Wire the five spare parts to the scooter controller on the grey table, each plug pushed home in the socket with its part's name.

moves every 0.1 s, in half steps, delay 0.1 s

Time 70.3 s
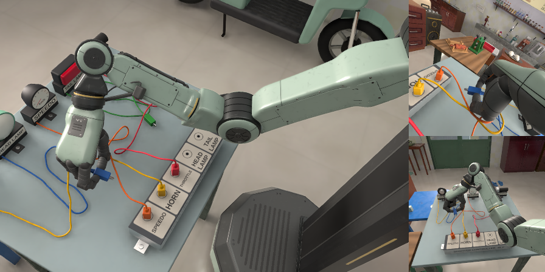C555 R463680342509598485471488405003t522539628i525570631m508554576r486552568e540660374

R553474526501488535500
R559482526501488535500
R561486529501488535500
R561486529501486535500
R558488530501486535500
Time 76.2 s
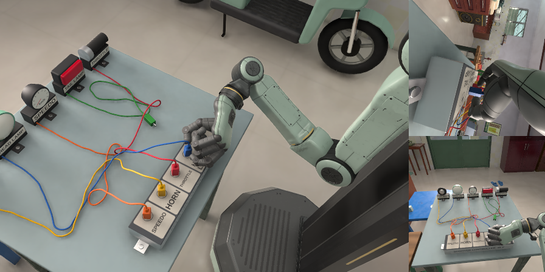C555 R513692370417547471529492405018t521530628i523582631m508553587r486548578e614689366

R509460507491514475500
R495462509492514469500
R482466516492514469500
R470474530490516468500
R460482541490516468500
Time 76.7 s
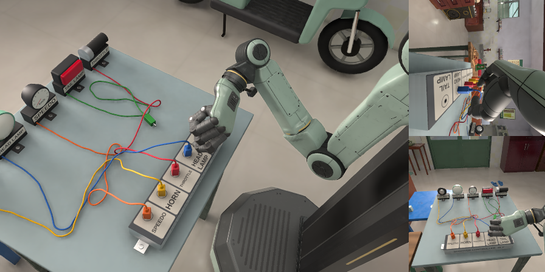C555 R512682375429567478510478403016t522531628i523581631m508552589r486549579e605689373

R453486546492516469500
R451490548492516469500
R456494544492516469500
R460496541492516471500
R465500537492518471500
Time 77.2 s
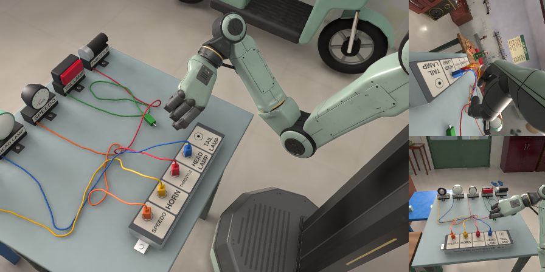C555 R502680386448583480490471405016t522531628i523581631m508552589r486549579e590686384

R469502532492518471500
R472506528492518471500
R472508528492518471500
R472508528490520472500
R474508529490520472500
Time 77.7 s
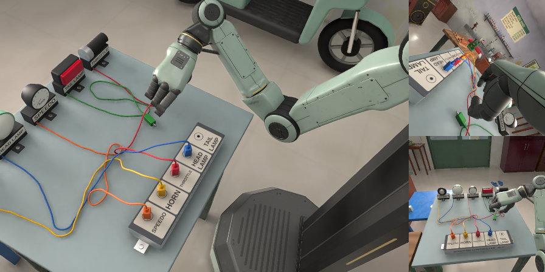C555 R494682396472594479463469412016t522531628i523581631m508552589r486549579e577680393

R474508529490520472500
R472508528490520472500
R472510526490520472500
R474510527492518473500
R474510527492518473500
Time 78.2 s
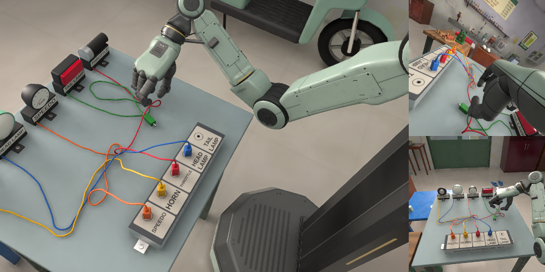C555 R488685402492596473442473423016t522531628i523581631m508552589r486549579e570675398

R474512529490516470500
R476516527490516470500
R476522525492514469500
R479530519494510469500
R484532516494508471500
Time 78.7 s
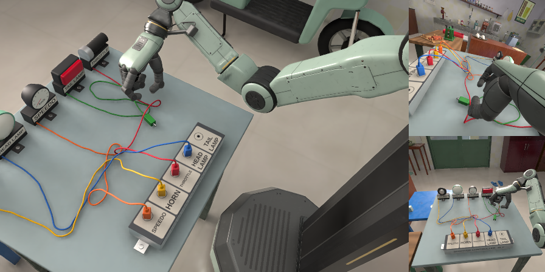C555 R482690409516592463426486434016t522531628i523581631m508552589r486549579e561667405

R490528511497504477500
R493518505500500484500
R498508502501498492500
hold
hold
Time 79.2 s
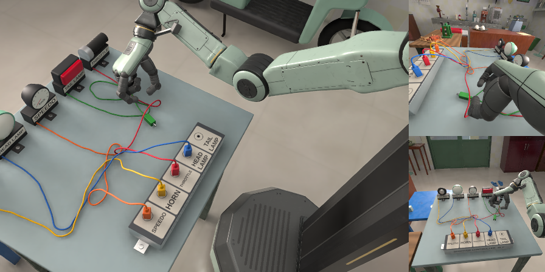C555 R481695411530587461424497436016t522531628i523581631m508552589r486549579e554660408

hold
hold
R510506485500504498500
R520510470502506498500
R528514459502508498500
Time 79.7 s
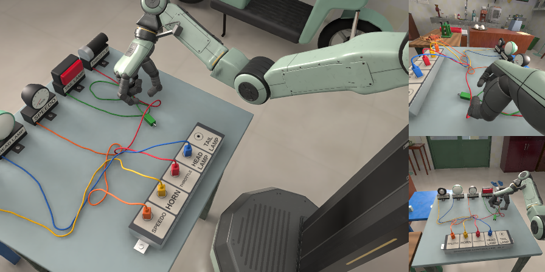C555 R482696409530587461422498437016t522531628i523581631m508552589r486549579e555662407

R530518456502508498500
R530526456500506498500
R526532461
R518542472498496498500
R508548489498492498500
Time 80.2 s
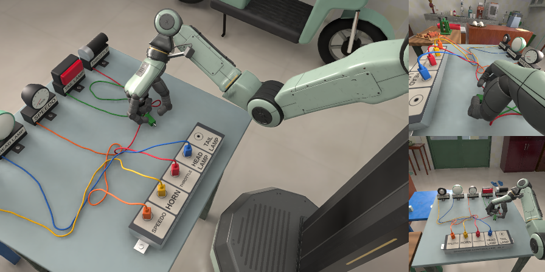C555 R490702398529587461419500441016t522531628i523581631m508552589r486549579e565673398

R490538511498494498500
R474522527498496500500
R472510528500498500500
R481510522m500501502
R490506511
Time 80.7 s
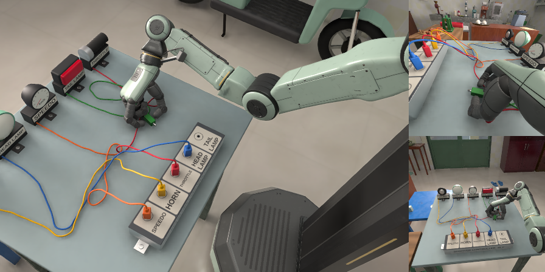C555 R486709402532587461422500437016t522531629i523581631m508552589r486549579e561669400

hold
hold
hold
hold
R496500501t500502500i500498500
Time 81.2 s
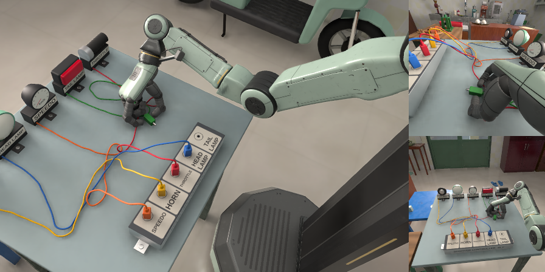C555 R485710403531587461422500437016t522532629i523581631m508553590r486549579e560668401

R494500503t500505500i500495500
hold
Ri501495500
Ri501495500
Rt500501500i501495500
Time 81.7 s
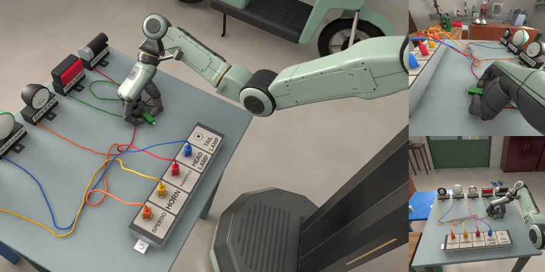C555 R484710403531587461422500437008t522536629i524575631m508553590r486549579e559667401

Rt500502500i500495500
Rt500503500i500495500
Rt500499500i500499500
Rt501507497i502492496m500500498r500500499
Rt502515493i503486492m500499496r500500496
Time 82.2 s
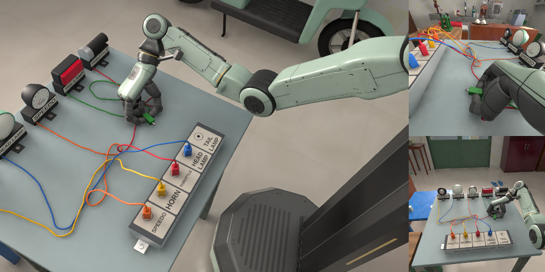C555 R484710403531587461422500437005t522537629i524570631m508553589r486549579e559667401

Rt502520490i503482489
Ri503482489m500500496r500500496
Rm500500496r500500497
Rt502519491m500500496r500500497
Ri502481489m500500496r500501497
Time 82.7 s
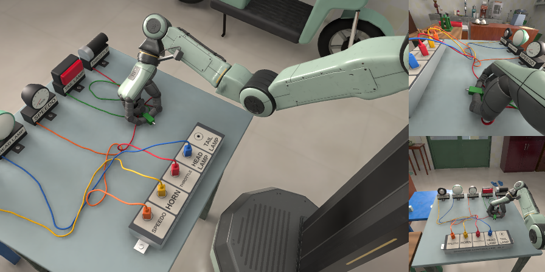C555 R484710403531587461422500437003t522539628i526570631m508552583r487549574e559667401

hold
Rm500500496r500501497
R503498496
R514490484501498504500t503520490i503480488m500501497r500501497
R530482470503496508500
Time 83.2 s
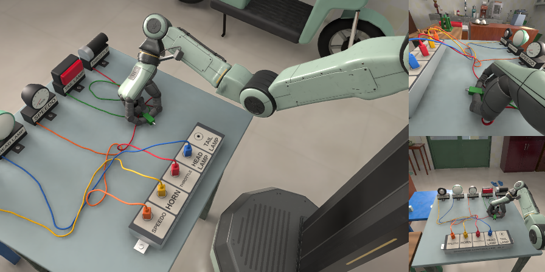C555 R485709402530587462423499437003t522539629i525570632m508553577r486550569e561669400

R537472467506492517500
R534464472509488525500
R527464483508486529500
R521468491508484531500
R519468495510484532500
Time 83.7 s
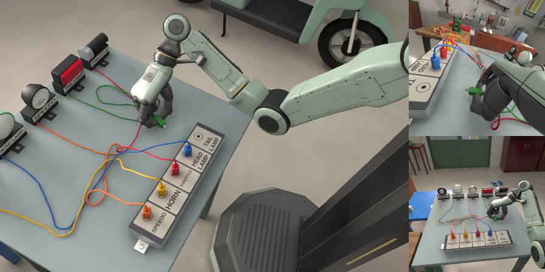C555 R492701396514594470430489430003t521539629i524570632m508553576r486551568e570676394

R519468495510484532500
R517468494510484532500
R517470494510486530500
R517470494510486530500
R519470497510484532500
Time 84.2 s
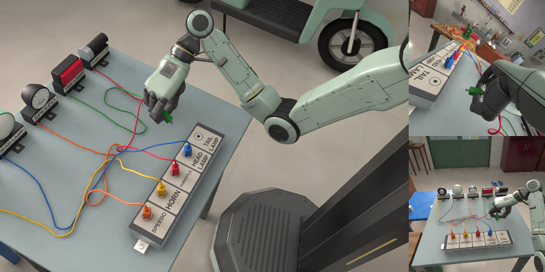C555 R496693395488597481446477419003t521539629i524570632m508553576r486551568e578681390

R519472495510484532500
R519474495510484532500
R521478493510484532500
R523484491510486532500
R528490488510486532500
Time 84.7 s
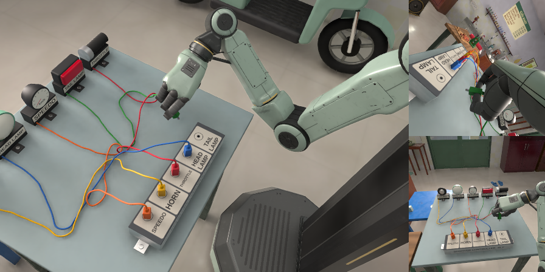C555 R501685393458590487469473409003t521539629i524570632m508553576r486551568e588685386

R530496486510484532500
R530502484510484530500
R530504484510486530500
R532504484510486532500
R532504484510484532500
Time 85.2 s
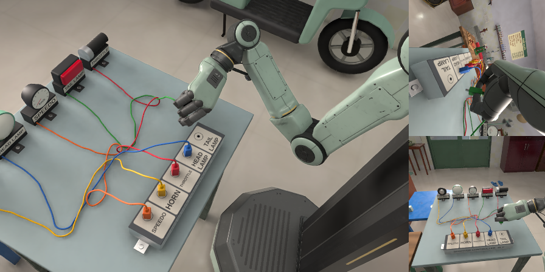C555 R509684389435575488490476403003t521539629i524570632m508553576r486551568e601688377

R532506484512484532500
R530508484512486532500
R530510486510486530500
R528514488508486527500
R521520491507490521500
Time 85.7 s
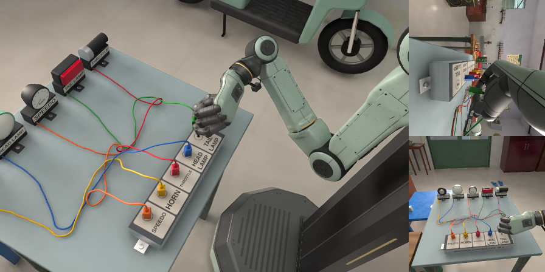C555 R516685385418556485508485401003t521539629i524570632m508553576r486551568e610689369

R515522492506492515500
R509514495
hold
hold
hold
hold
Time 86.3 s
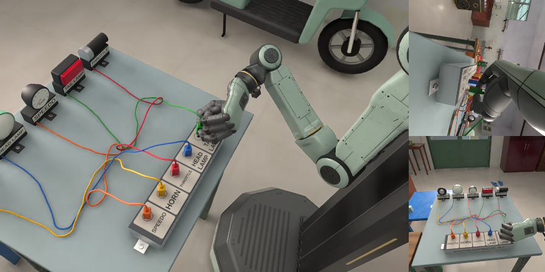C555 R518688384414549483514489402003t521539629i524570632m508553576r486551568e614689365

R502506500
R504512501
R502512500
R500508500
R498508498
R498508498
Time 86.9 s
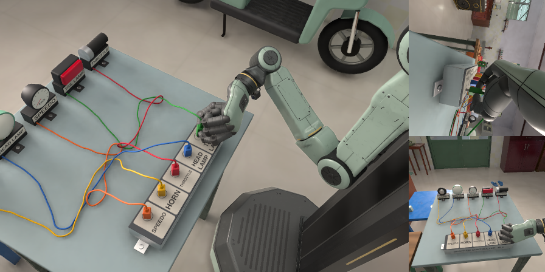C555 R519690384414549482514489402003t521539629i524570632m508553576r486551568e615689364

R498512500500500500500
R498514500
R498516500
R498516502
R496518501
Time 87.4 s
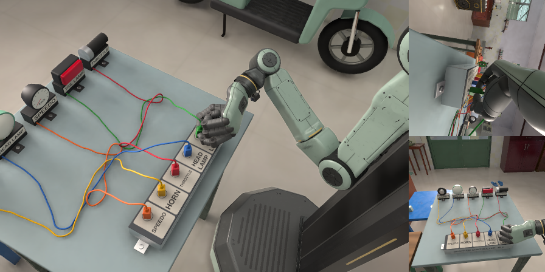C555 R519692383414548482514489402003t520539628i524570632m508553576r486551568e616689364

R496522501
R496524501
R496522501
R496524501
R496526501
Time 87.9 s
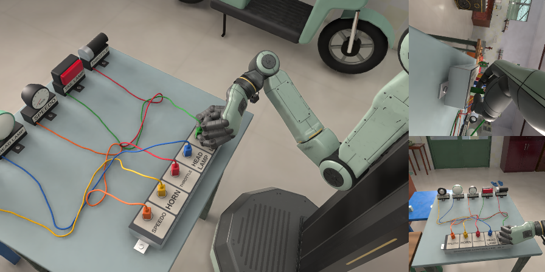C555 R519694384414548482514489402003t518540628i524570632m508553576r486551568e616689363

R496528501
R496530501
hold
hold
hold
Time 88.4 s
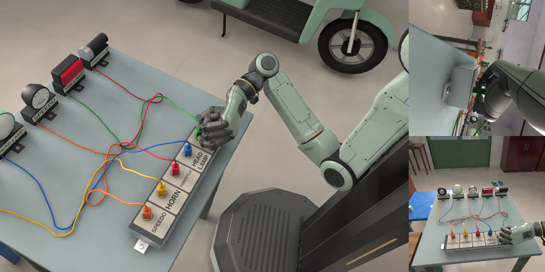C555 R519695384414548483514489402002t515541627i524571632m508553576r486551568e616689363

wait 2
R494518499t504509497i502488495
R494512499t500501500i500499500
R494506501t500499500i500501500
R494500501
Rt501498501i500501500
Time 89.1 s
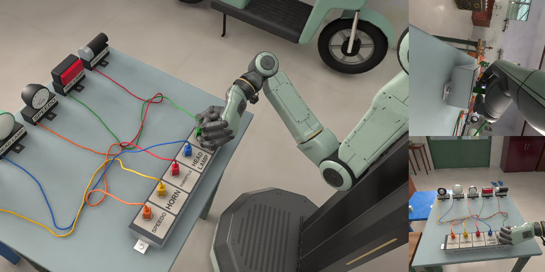C555 R518695384415549482514489402003t514540627i524572632m508553576r486551568e616689363

R498500500t501498500i500501500
Rt500494501i499505500m500500501r500500501
Rt504490502i499511499m500499506r500498506
Rt505492502i499509499m500498509r500497507
Rt505497501i499504499m500499509r500498508
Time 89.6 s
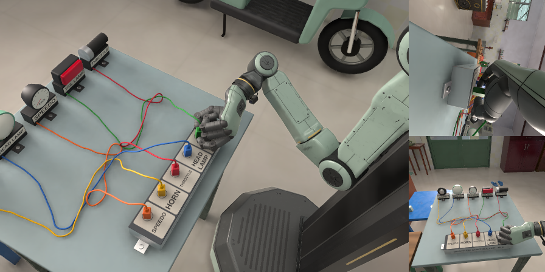C555 R518695384414549482514489402016t517531628i523580631m508552580r487549572e616689363

R504498501t503499500i500501499m500500507r500500506
R518486502t502496500i500503500m500502505
R533468507498502498500t501493501i499507500m499501504
R538436505497508495500t499491506i498509505m500500501r500500501
R530408502495512491500t497490511i498507508
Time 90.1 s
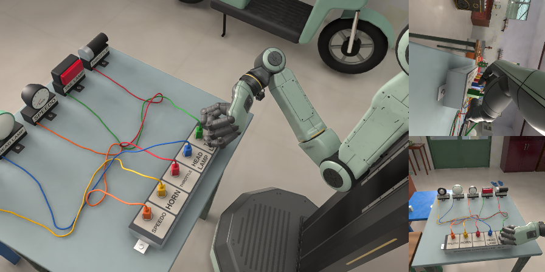C555 R524687385415549484511488401029t521523631i522589632m508553590r487548579e616689362

R524396501495514489500t498490515i498510514
R520400501495514491500t500492513i499511514
R516420500495512493500t503490508
R512442502495508495500t502490503i500510503
R506470501496504497500t501492501i500508501
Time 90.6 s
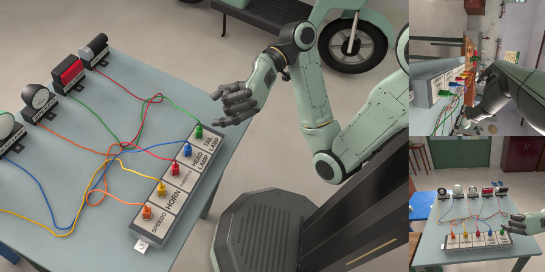C555 R529665385417556492499484401050t521508648i520604650m508552590r487548579e612689367

R500490500t500494500
Rt499496500
Rt498498500
hold
hold
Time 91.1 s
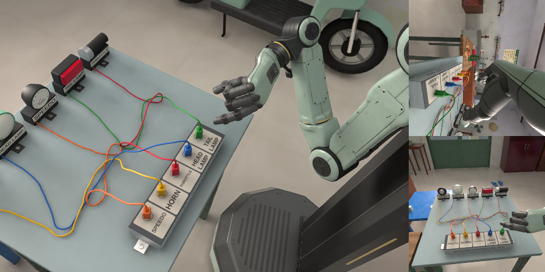C555 R530662386418556492498482402062t520501649i519611650m508552590r487548579e611689369

hold
hold
hold
hold
hold
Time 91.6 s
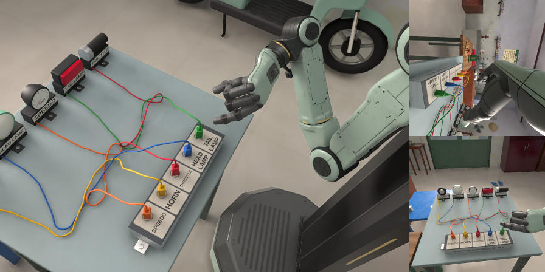C555 R530663386418556492498482402062t519501649i519611650m508552590r487548579e611689369

done
